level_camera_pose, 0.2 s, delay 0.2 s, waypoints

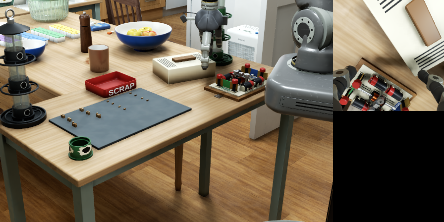R 153 542 1656, 0 100 1, 20 -1 98, 120, tips 0 -75 176, 30 124 157, 0 68 178, -30 121 161. Base. Camera 1403, 0 42 91, 100 -1 0
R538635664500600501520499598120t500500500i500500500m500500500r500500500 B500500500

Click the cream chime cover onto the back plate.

R529636673500600503489497599090t500512499m500480500r500504497
